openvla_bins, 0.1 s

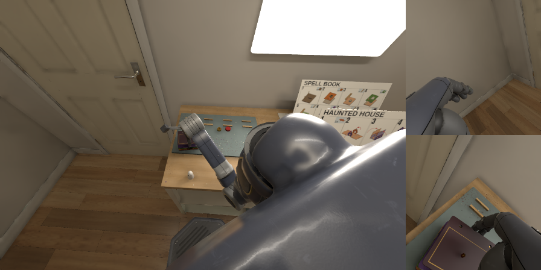R -69 9 702, -3 62 78, -9 -78 62, 84, tips 15 -1 125, 24 99 126, 6 98 125, -10 43 56, -22 42 51. L -479 301 180, -14 31 94, 91 41 0, 96, tips 15 12 123, 21 -106 124, 4 -106 125, -13 -107 122, -28 -104 102. Base. Head -41 52. Camera 627, 0 -62 -79

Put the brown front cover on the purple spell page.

128 128 129 128 128 128 184 128 128 128 128 128 128 128 128 128 128 128 128 128 128 128 128 128 128 128 128 128 255 128 128 128 128 128 128 128 128 128 128 128 128 128 128 128 128 128 128 128 128
